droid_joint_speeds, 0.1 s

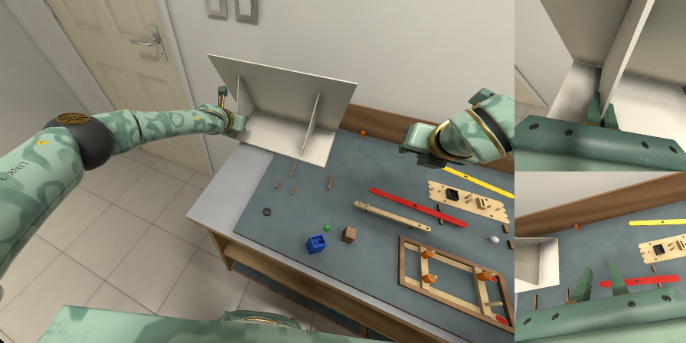R joints 82 68 -78 127 -164 100 48, 504 -335 173, 59 -21 -78, -33 -94 0, 29. L joints 84 20 -104 58 41 -23 -111, 744 119 56, 78 -28 -55, -34 -94 1, 3. Torso joints 332. Base. Camera 143 7 512, 62 6 -78, 9 -100 0

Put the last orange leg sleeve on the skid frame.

[-0.08, -0.55, 0.04, -0.96, 0.07, -0.35, -0.20, 0.74, 0.00, 0.00, 0.00, 0.00, 0.00, 0.00, 0.00, 1.00, 0.000, 0.000, 0.000, 0.00]
